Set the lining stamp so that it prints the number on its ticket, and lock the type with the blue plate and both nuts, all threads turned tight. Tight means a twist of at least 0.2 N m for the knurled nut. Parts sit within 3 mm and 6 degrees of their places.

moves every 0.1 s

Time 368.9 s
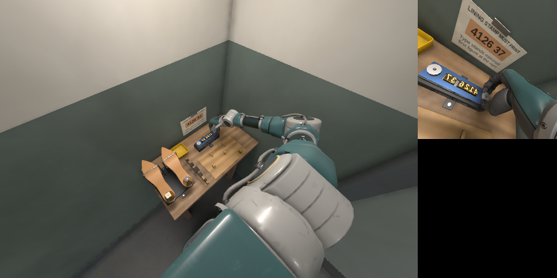C555 R508680388500600500438500578015t514531624i524560625m507564625r490543556l478542551e575592319 E458555

R502500500500504500500
R502500500500504499500
R502500500501504499500
hold
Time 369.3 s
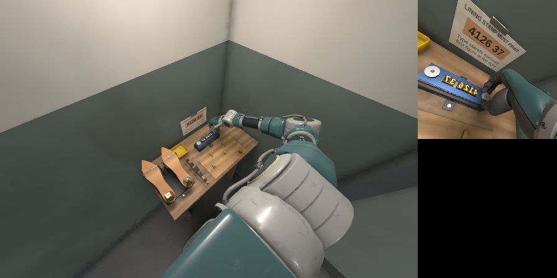C555 R508680388500600500442500581015t515531624i524559625m507564625r490543556l478542551e575592318 E458555

R502500500500503500500
R502500500500504500500
R502500500500504499500
R502500500500504499500
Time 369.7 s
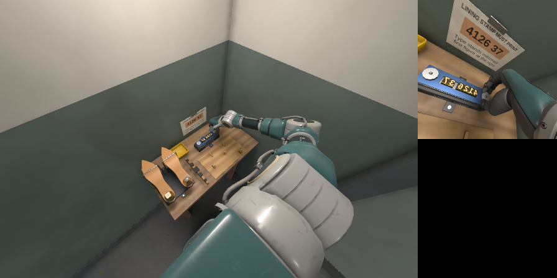C555 R508680388500600499445500583015t515532624i524559625m507564625r490543556l478542551e575593317 E458555

hold
R502500500501503500500
R502500500501504500500t508525490m499484492
R502500500500507499500
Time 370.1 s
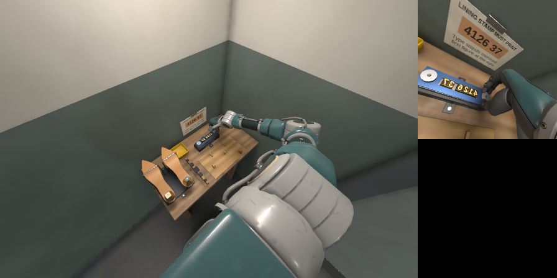C555 R508680388499600500448500585015t515531624i524559625m507564625r490543556l478542551e575594317 E458555

R502500500500509499500
R502501499500509499500
R502504498500509500500t500519493i498494498m499490496
R503504498500509499500
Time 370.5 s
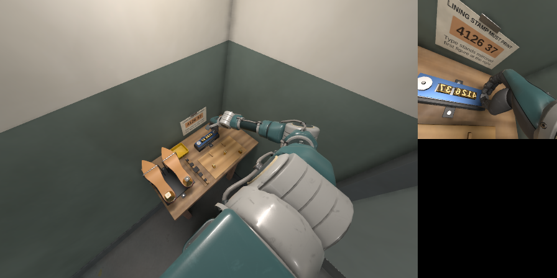C555 R507679389499600500458500591008t516536623i523556624m507562624r490543556l478542551e574597316 E458555

R503504498500509499500t502520492i498493498
R503504499500509499500
R504504499500509499500
R504504499500510499500
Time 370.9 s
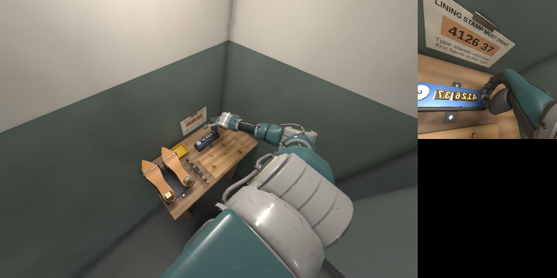C555 R507679389499600501469499595008t514536623i523555624m507562624r490543556l478542551e574600314 E458555

R504504499499510499500
R504504499499509499500
R505504499500508499500
R505504498500507498500
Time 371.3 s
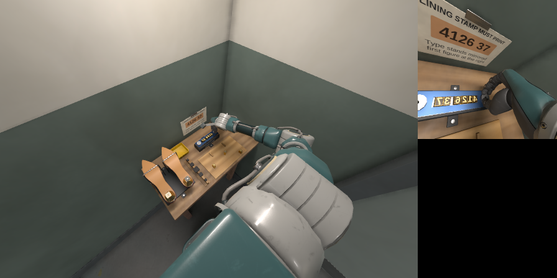C555 R507679389499600501480499598007t512536623i523554624m507562624r490543556l478542551e572603313 E458555

R505504499499505498500
R505504499499504499500
R505504498499504499500
R505504498499504498500
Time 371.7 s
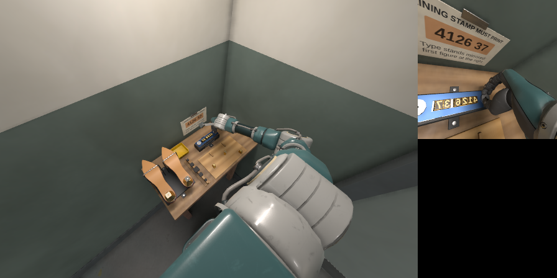C555 R507679389499600501486499599007t511536622i523554624m508563624r490543556l478542551e572604312 E458555

R506504499499504498500
R506504498499504499500
R506504498499504499500
R506504498499504498500
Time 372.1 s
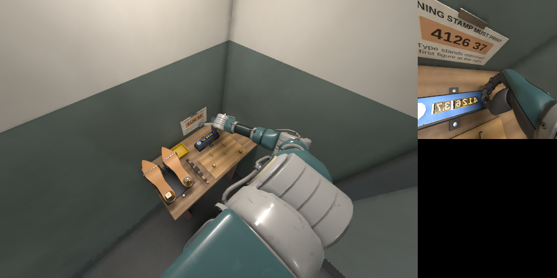C555 R507679389498600501490499599007t510536622i523554624m508563624r490543556l478542551e571605312 E458555

R506504498499504498500
R506504498499504498500
R506504498499504499500
R506504498499504499500
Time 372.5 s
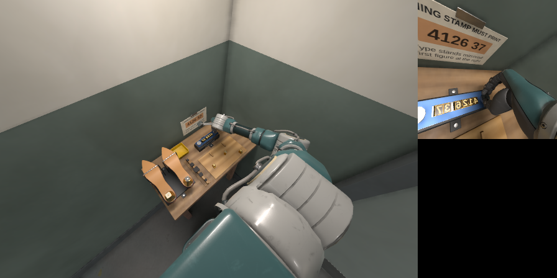C555 R507679389499600501494499600007t510536622i523554624m508563624r490543556l478542551e570606311 E458555

R506504498499504498500
R506504498499504498500
R506504498499504498500
R506504498499504498500
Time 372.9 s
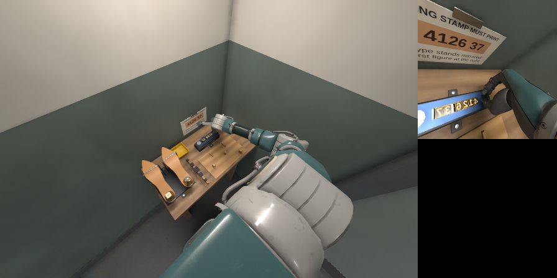C555 R507679389499600501497499600007t509536622i523554624m508563624r490543556l478542551e570607311 E458555

R506504498499504498500
R507504498499504499500
R507504498499504499500
R507504498499504498500
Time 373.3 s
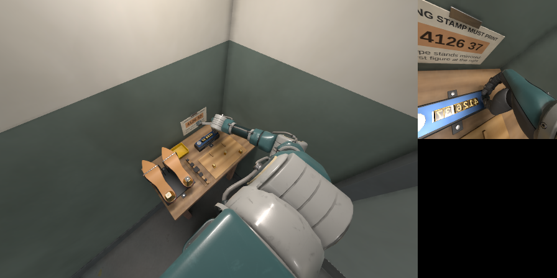C555 R507679389498600501501499600007t509537622i523553624m508563624r490543556l478542551e569607311 E458555

R506504498499504498500
R506504498499505498500
R507504498499505499500
R507504498499507499500
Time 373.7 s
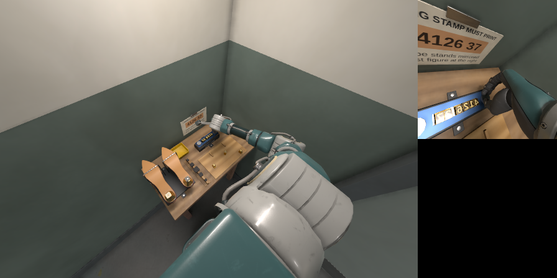C555 R507679389499600501506499600007t509537622i523553623m508563624r490543556l478542551e568608310 E458555

R507504498499508498500
hold
hold
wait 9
R500499499500500500500
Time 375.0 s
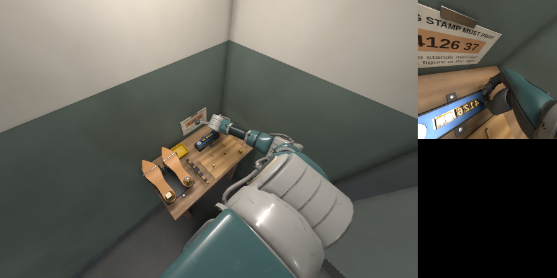C555 R507679389499600501511499599006t508537622i523553623m508563624r490543556l478542551e567610310 E458555

hold
hold
hold
R499499498500500500500 B500500500
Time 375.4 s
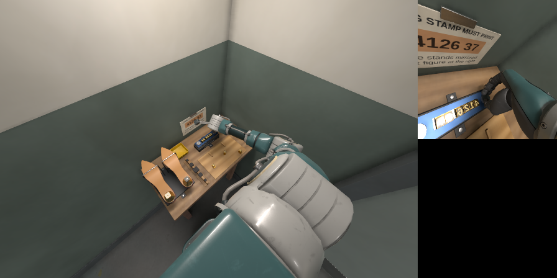C555 R506679389498600502511499599006t508537622i522553623m508563624r490543556l478542551e566610310 E458555

hold
hold
hold
Rt509518493i499497498
Rt508510496i500502499m499494497r500499502l500499501
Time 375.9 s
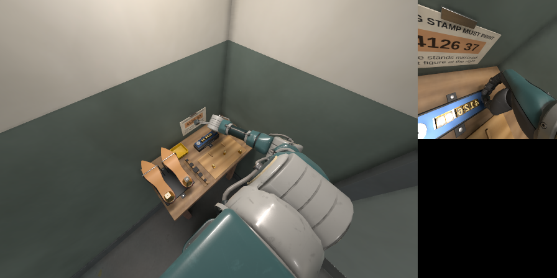C555 R506679389498600502510498599007t508537622i522553623m507563624r490543556l478542551e566610309 E458555

Rt507495501i501512502m499503500r500499504l501498505
R500499499t507486502i501517502m499508500r500498508l501497506
Rt505484502i501515502m499509501l501499506
Rt501489501r500500504
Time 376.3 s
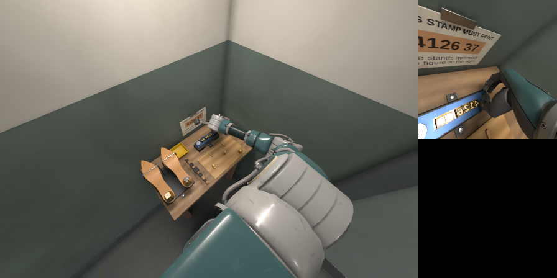C555 R506678389498600502511499599028t515526624i523569625m506570625r490540563l479539557e566610310 E458555

Rt500494501m500502501r500500502l500500502
Rt500494501r500500502
hold
Rt500499501
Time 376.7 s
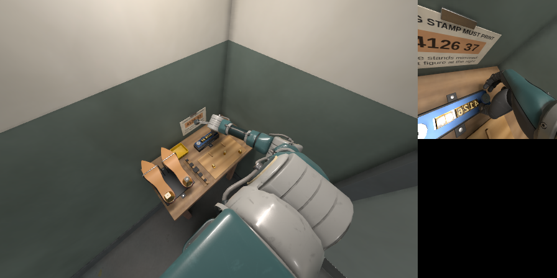C555 R506678389498600501511499599037t515520624i524572625m506572626r490541566l478539559e566610309 E458555

Rt500501500
hold
hold
Rt500501500
